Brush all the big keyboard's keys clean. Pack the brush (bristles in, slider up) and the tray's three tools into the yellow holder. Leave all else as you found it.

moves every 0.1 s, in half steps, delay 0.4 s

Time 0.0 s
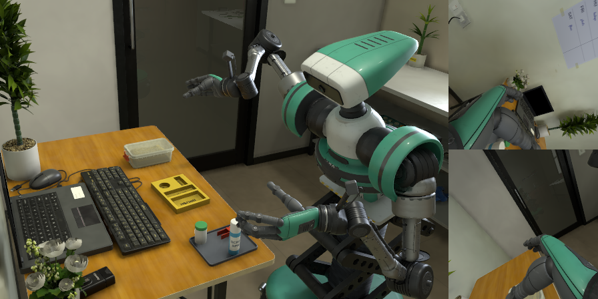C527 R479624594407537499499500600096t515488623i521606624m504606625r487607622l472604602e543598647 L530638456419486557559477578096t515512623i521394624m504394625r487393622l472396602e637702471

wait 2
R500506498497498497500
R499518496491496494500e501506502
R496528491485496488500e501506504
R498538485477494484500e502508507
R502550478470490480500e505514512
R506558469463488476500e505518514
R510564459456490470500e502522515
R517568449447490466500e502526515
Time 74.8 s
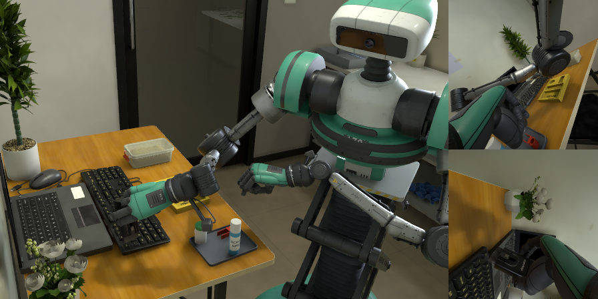C527 R454660468437559550434492425041t516518625i524574625m507573626r490543555l478542551e506652545 L526664505448585509583553485000t521456580i517453624m506456574r490459566l478462560e640661453

B485488506
B479483508
B474479510
B470476512
B466473513
B463469514
B460467516
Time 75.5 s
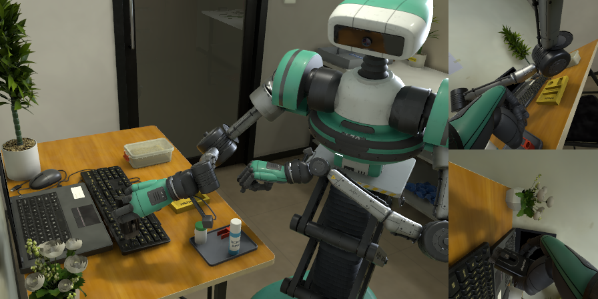C527 R454660473436559549435492424041t516518625i524574625m507573626r490543555l478542551e505652550 L525664511448585509584553486000t521456580i517453624m506456574r490459566l478462560e641661460

B458465517
B457465517
B458465516
B459466516
B460467516
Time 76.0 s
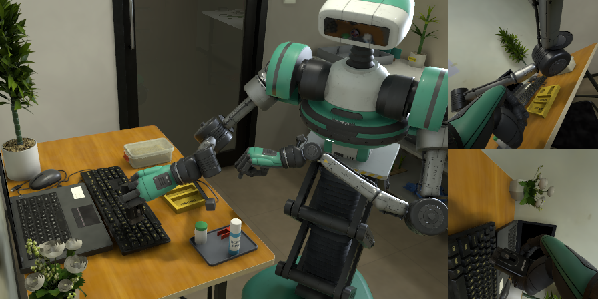C527 R454660489433559546439492421041t516518625i524574625m507573626r490543555l478542551e501652569 L523664531447585506584553491000t521456580i517453624m506456574r490459566l478462560e641661485

B462469515
B466472513
B470475512
B475479510
B480484508
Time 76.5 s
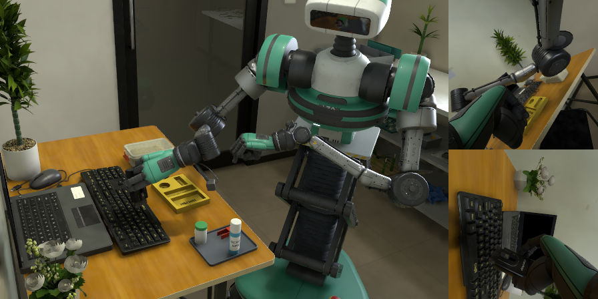C527 R453660508431559541444492418041t516518625i524574625m507573626r490543555l478542551e495652591 L520664554447585503585553496000t521456580i517453624m506456574r490459566l478462560e640661516

B485489505
B491493503
hold
hold
hold
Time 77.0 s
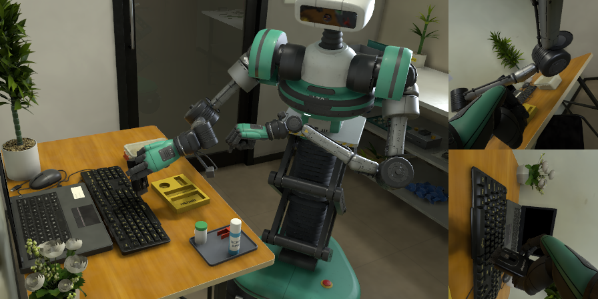C527 R451660521429559538447492415041t516518625i524574625m507573626r490543555l478542551e490652605 L516664570447585500585553499000t521456580i517453624m506456574r490459566l478462560e638661537

hold
hold
Rt504531491m498486495
hold
hold
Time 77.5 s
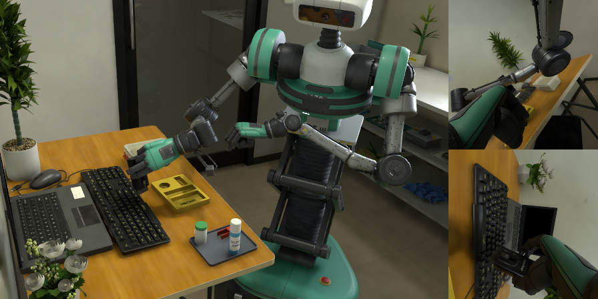C527 R451660523429559538448492415041t516518625i524574625m507573626r490543555l478542551e489652607 L516664572447585500585553500000t521456580i517453624m506456574r490459566l478462560e637661540

R505500495499498496500 L501500494500496500500
R513502491497496489500 L501500488500492500500
R523506483495492480500 L500500475500486500500
R531512475493488471500t501531491m500487496 L501500463500482500500
R535514470492488467500 L501500455500476500500
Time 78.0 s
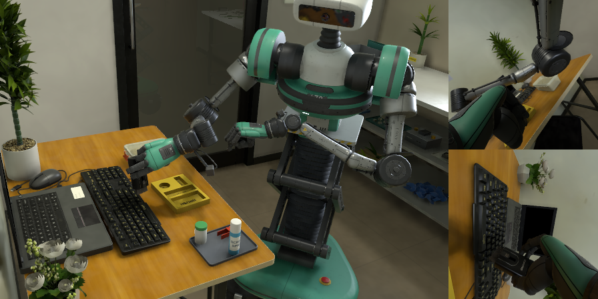C527 R451660523429559538448492415041t517518624i524574625m506573625r490543555l478542551e489652607 L516664572447585500585553500000t521456580i517453624m506456574r490459566l478462560e638661540

R537514470490486466500 L503500449500472500500
R536512472490486466500 L501502449500470500500
R537514477491486465500 L501500449498470500500
R538514481491486465500 L501500449498472500500
R539514485491486465500t500530491 L501502447498470500500e491506512
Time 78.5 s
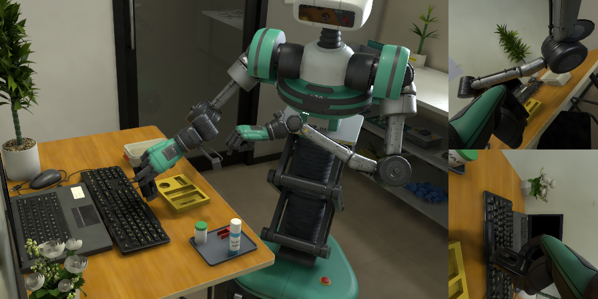C527 R458663517439574530454498411041t517518624i524574625m506573625r490543555l478542551e492654605 L516664564447585493584553512000t521456580i517453624m506456574r490459566l478462560e639663543

R538514487489488464500 L499502446500470500500
R540516490489488464500 L499500446500470500500
R540516490491486465500 L501500447500470500500
R540514490490486466500 L501500449498472500500
R539516494490486466500 L499500446498472500500
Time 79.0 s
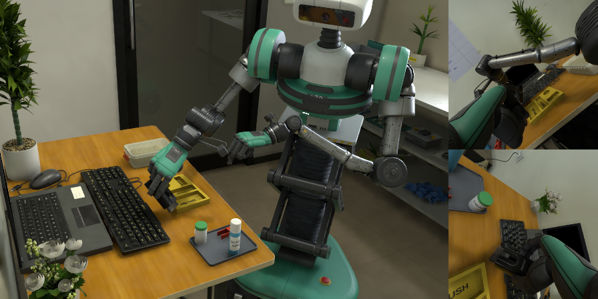C527 R469667511463591516466503406041t516518624i524574625m506573625r490543555l478542551e495656603 L516665549451585479578553534000t521456580i517453624m506456574r490459566l478462560e638666548

R540518496491486465500 L499502446500470500500
R543518503491486465500 L499504448500470500500
R546516508491488465500 L497504450498474500500e475496502
R547516510491488465500 L495510449498480500500
R545518510490488466500 L490518452500484500500
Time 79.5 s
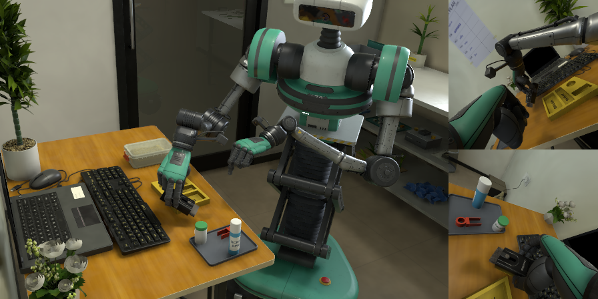C527 R481672508492600505480503402041t515518624i524574625m506573625r490543555l478542551e500660604 L517665534458585467566553553000t521456580i517453624m506456574r490459566l478462560e633667552

R537526509493488471500 L486524459500490500500
R529530509495490478500 L484524467
R517528504497496487500 L487520478
R508524502 L493512488
L497504495
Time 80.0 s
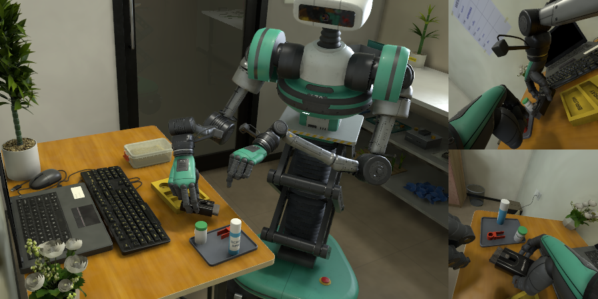C527 R495677509527596497494498400041t515518624i524574625m506573625r490543555l478542551e507665609 L515668519467585459552553567000t521456580i517453624m506456574r490459566l478462560e626666553

R502504500500498500500
R500500500 L500500500
hold
hold
hold
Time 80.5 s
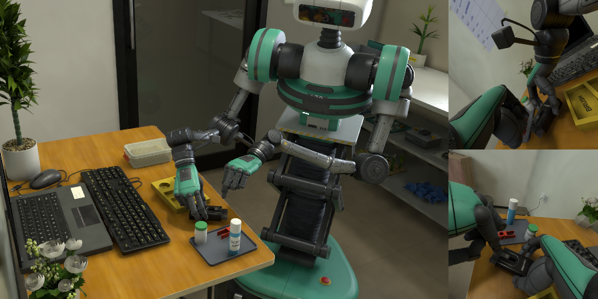C527 R498683510534594496497497400041t515518624i524574625m506573625r490543555l478542551e509666610 L513672514467585458552553567000t521456580i517453624m506456574r490459566l478462560e625666552

R500502502498500500500 L494510499
R500508502496500499500 L486524498500498500500
R500512502494500500500 L480534499
R500510502 L482538499
R502506500498502500500 L490536499e496500499
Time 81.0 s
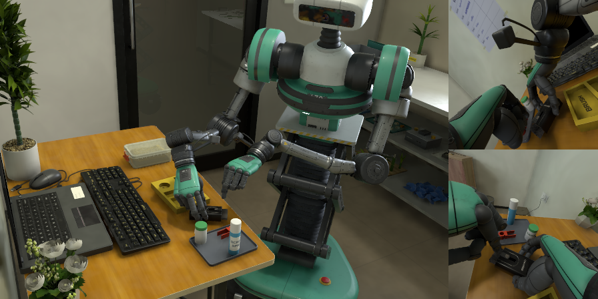C527 R498683510535594497498497400041t515518624i524574625m506573625r490543555l478542551e508666610 L513672514467585458552553567000t521456580i517453624m506456574r490459566l478462560e625666552

R502506500 L498530501
L501526502
L499524504
L491526502
L482526499
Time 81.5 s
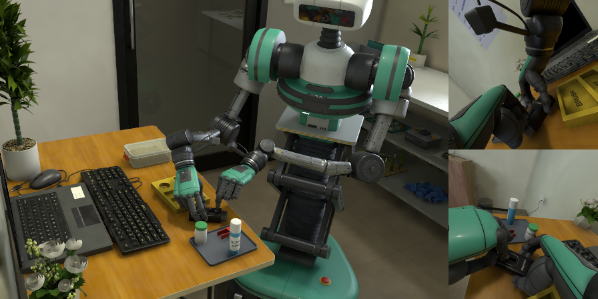C527 R498684510535593493497493400041t515518624i524574625m506573625r490543555l478542551e510667612 L509681514468585458551553567000t521456580i517453624m506456574r490459566l478462560e622666554

L478524496i501503499e478492496
L478522496i501504499e478488488
L481516493i501507498e481486485
L487506493i501508498e486486482
L498490493i501507498e497484472
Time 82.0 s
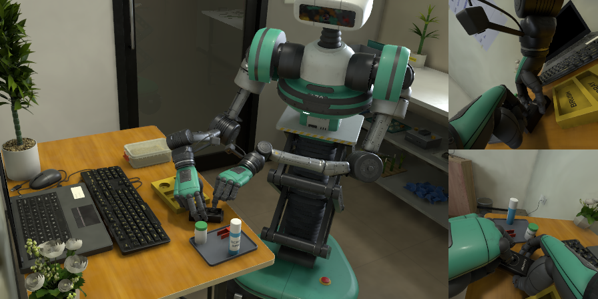C527 R498684510535594493497493400041t515519624i524574625m506574625r490543555l478542551e510667612 L506682515466584457551555567000t521456580i516447626m506456574r490459566l478462560e621666554

L511474497i501506498e509486465
L532464504i500502499e527496474
R502506500 L548466514i500498501e540506488
L545476516i500499501
L534486513
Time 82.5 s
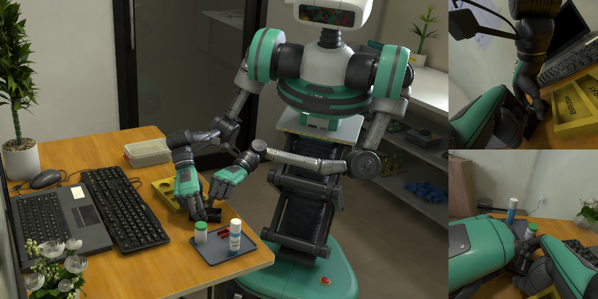C527 R498685510535593493497493400041t515518624i524574625m506574625r490543555l478542551e510667612 L504680515468585458551553567000t521456580i518455624m506456574r490459566l478462560e618662548

L519494507i499498501
hold
hold
hold
R502504500 L505490505
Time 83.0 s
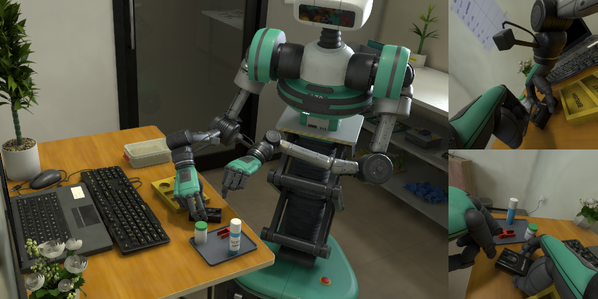C527 R498685510535593493497493400041t515518624i524574625m506574625r490543555l478542551e510667612 L513674518467585458551553567000t521456580i518454624m506456574r490459566l478462560e626663546

R502500500 L515480512
R502494500 L529466522
R502486500500498500500 L541456531
R500472502 L551458534e532504498
R497460503498494500500 L554468530e534504496
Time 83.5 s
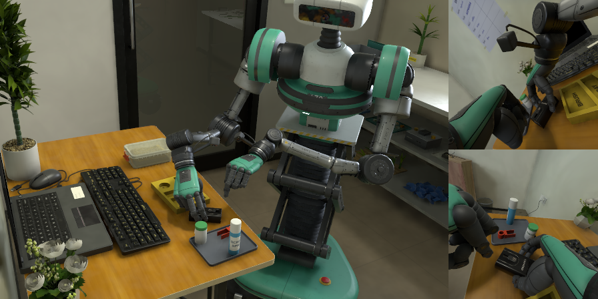C527 R498684510535593493497493400041t515519624i524574625m506574625r490543555l478542551e510667612 L515673519468585458551553567000t521456580i517453624m506456574r490459566l478462560e627663546

R492452508498486501500 L544482522e529504499
R484454514500480502500 L529492514
R478460521500474502500
R475470526498468501500 L504500501
R474482528498464501500
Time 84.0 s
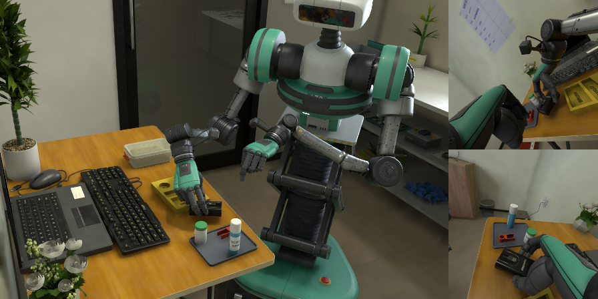C527 R498678511535593494501493400041t515519624i524574625m506574625r490543555l478542551e508666611 L527664526467585458551553567000t521456580i517453624m506456574r490459566l478462560e634665546

R476492529499464504500
R476500529499464504500
R476510529498464501500
R478518529498466501500
R481522526499470504500
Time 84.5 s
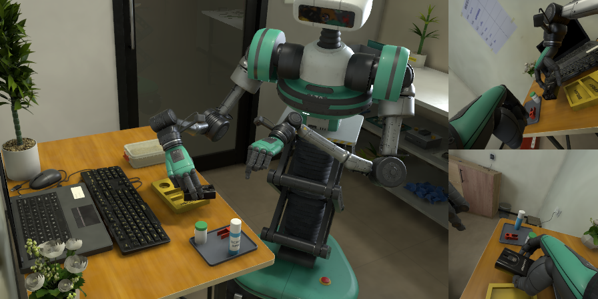C527 R492671518533595502528492404041t515519624i524574625m506574625r490543555l478542551e500661609 L529663527468585458551553567000t521456580i517453624m506456574r490459566l478462560e637665547

R485518519500478502500
R489514512500486502500
R494508507
R499502504500498500500
hold
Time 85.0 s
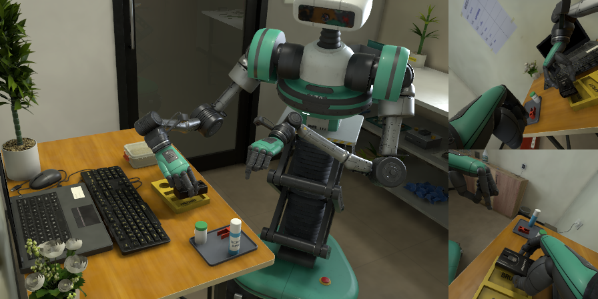C527 R486675525527596510556493417041t515519624i524574625m506574625r490543555l478542551e494657608 L529663527468585458552553567000t521456580i517453624m506456574r490459566l478462560e637665547

hold
R501504502499502504500
R503510505497502505500
R502518507497502505500
R501522504497502503500t503530492i498483496
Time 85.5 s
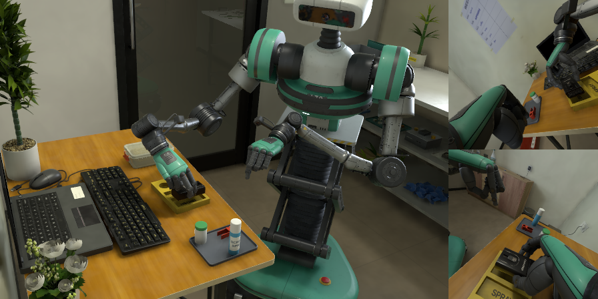C527 R484676526527596511560493420041t515519624i524574625m506574625r490543555l478542551e493656609 L529663527468585458551553567000t521456580i517453624m506456574r490459566l478462560e637665547

R501520502500502502500
R500514500
hold
hold
hold
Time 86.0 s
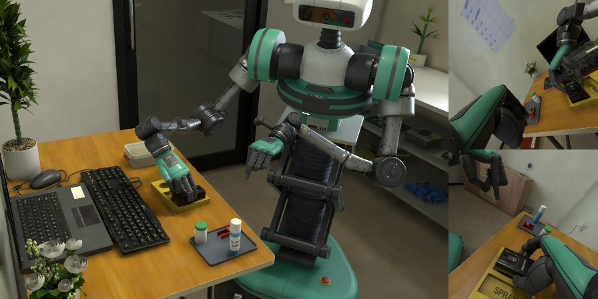C527 R485680527523597508558493419041t515518624i524574625m506574625r490543555l478542551e494658612 L529663527468585458551553567000t521456580i517453624m506456574r490459566l478462560e637665547

R502500500t501516497i499492498m500493498
Rt500501500i500500501m500499500
Rt500499500i500501500m500501500
Rt500499500i500501500m500501500
Rt500498500i500502500m500502500
Rt500498500i500502500m500502500
Rt500496500i500503500m500504500
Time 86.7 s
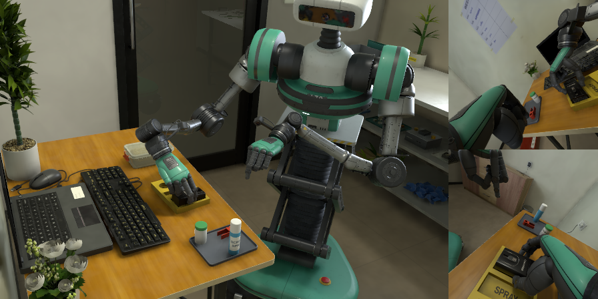C527 R485682527523597508558493419042t515517624i524575626m506574625r490543555l478542551e495658612 L529663527468585458551553567000t521456580i517453624m506456574r490459566l478462560e637665547

Rt500495500m500502500
R500494500i500501500
R500486500t500497500
R503472495t500499500r500498502l500499502
R509462488500500502500t500502500r500499503
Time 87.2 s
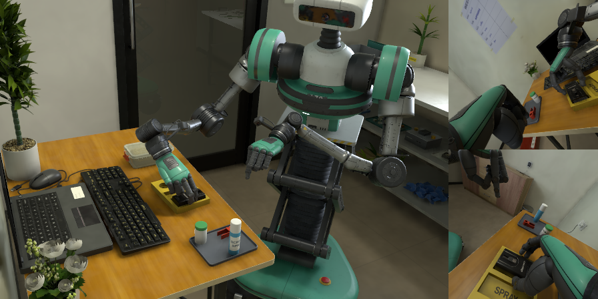C527 R485682527523597508558493419048t515515624i524578626m506578626r490543555l478542551e495658612 L529663527468585458551553567000t521456580i517453624m506456574r490459566l478462560e637665547

R523462473t500503500r500498507l501498506
R541474453501498502500l501499503
R558490436503496505500t500502500l501498503
R567500426r500500502l501499503
R569502423501498504500r500500502
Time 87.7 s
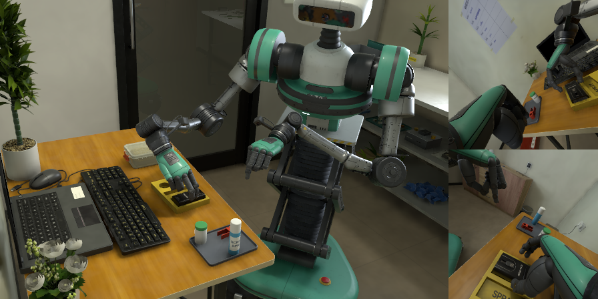C527 R486677526523597508558493419053t515512624i524579626m506579626r490541557l478541552e494657611 L529663527468585458552553567000t521456580i517453624m506456574r490459566l478462560e637665547

R570502421501498504500r500500502l500500502
R568502422500498506500r500500502
R566504428l500500501
R555504440499500504500
R538502458
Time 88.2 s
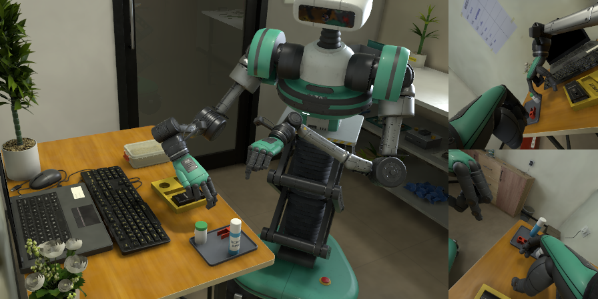C527 R500674510519598511560497420050t515514624i524579626m506579626r490540564l479539558e498656597 L529663527468585458551553567000t521456580i517453624m506456574r490459566l478462560e637665547

R522500477500500502500
hold
hold
hold
hold
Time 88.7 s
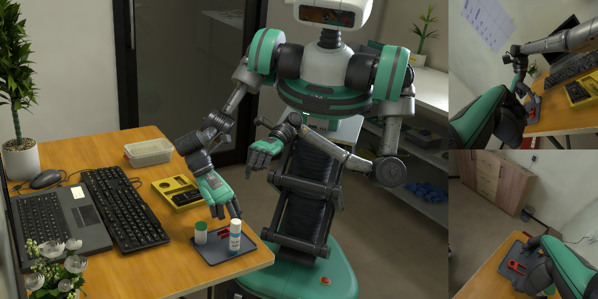C527 R516674493516598512561500421050t515514624i524579626m506579626r490540566l479539560e504652583 L529663527468585458551553567000t521456580i517453624m506456574r490459566l478462560e637665547

hold
R501510504500498500500t500505500i500495500m500494500
R504524507
R506536508t500505500i500494499m500494499
R504540507t500504500i500494500m500495500
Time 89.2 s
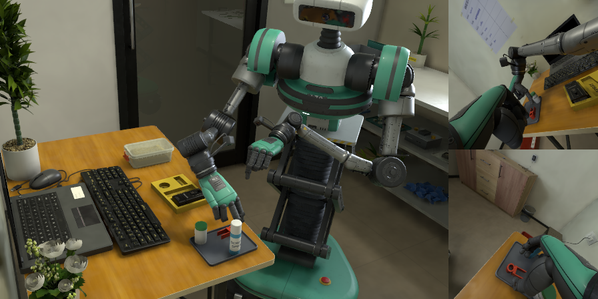C527 R517674492515598511561500421050t515514624i524579626m506579626r490540566l479539560e505651582 L529663527468585458551553567000t521456580i517453624m506456574r490459566l478462560e637665547

R503534505t500503500i500496500
R501524502t500504500
Rt500505499i500497499m500497499
Rt500501500i500499500m501500500
Rt499501500m500501500
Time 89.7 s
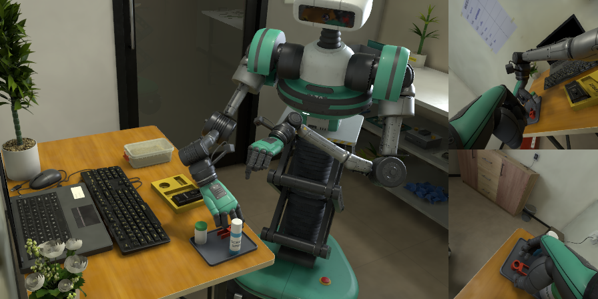C527 R517682493515598512562500421035t515521624i524571625m506571625r490540566l479539560e506654585 L529663527468585458551553567000t521456580i517453624m506456574r490459566l478462560e637665547

R500500500i500501500
Rt500501500i500497500m500497500
Rt500504500i500495500m500495500
Rm500495500
Rt500504500i500495500m500495500
Rt500503500i500495500m500495500
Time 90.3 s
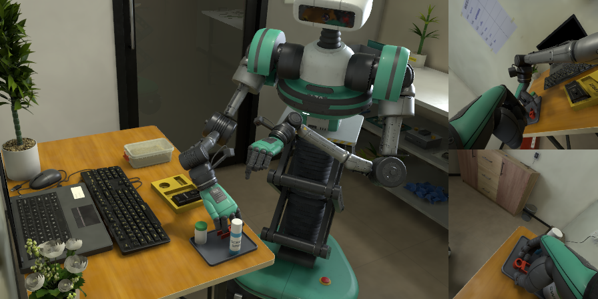C527 R518684493515598512562500421030t515524624i524569625m506570625r490540566l479539560e506654585 L529663527468585458551553567000t521456580i517453624m506456574r490459566l478462560e637665547

Rt500503500i500495500m500495500
Rt500501500i500495500m500494500
Ri500499499m500499499
Rt500507498i499498499m500498498r500500499l500500499
Rt501512497i499497499m500497498r500500497l501500497
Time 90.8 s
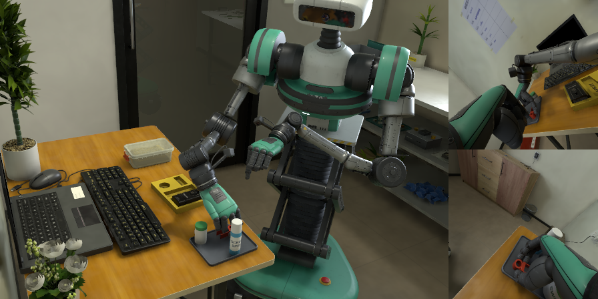C527 R518684493515598512562500421018t515529624i524562625m506562626r490540566l479539560e506655585 L529663527468585458551553567000t521456580i517453624m506456574r490459566l478462560e637665547

R500498500i499496499m500496498
R500488500i499495499m500494498r500500497l501501497
R500478502i499494498r500500497l501500497
R496466507500506500500t501510498r500500497l500500498
R490460516502512500500t501511497r500500497l500500498
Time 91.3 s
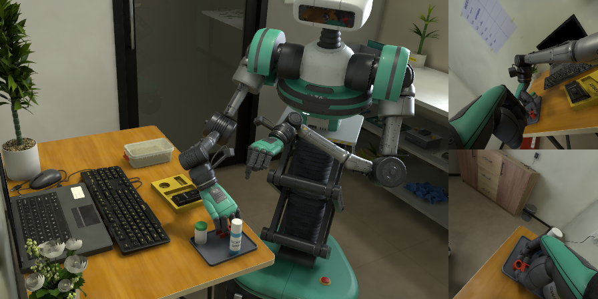C527 R518684493515598512562500421016t515530624i524560625m506561625r490540565l479539558e506654585 L529663527468585458551553567000t521456580i517453624m506456574r490459566l478462560e637665547

R480464528501522502500r500501497l500500498
R474472539501530502500l500501498e494522546
R468478545501534502500r500501498
R467480547501536502500
R469484550501538502500r499501499l500501499
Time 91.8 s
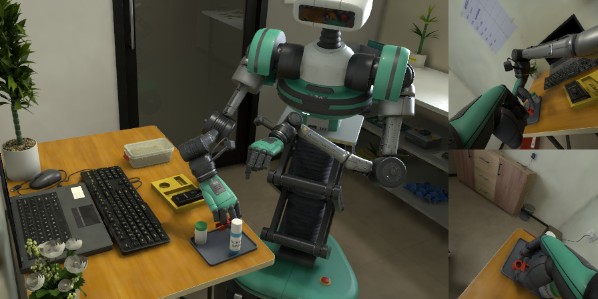C527 R517678495515598511558500419015t515530624i523559625m507560625r490540560l479539554e505654587 L529663527468585458551553567000t521456580i517453624m506456574r490459566l478462560e637665547

R469486550501538502500
R467490547501538502500
R469494548501536502500r500501499l500501499
R469496548503536503500
R470498546503538503500
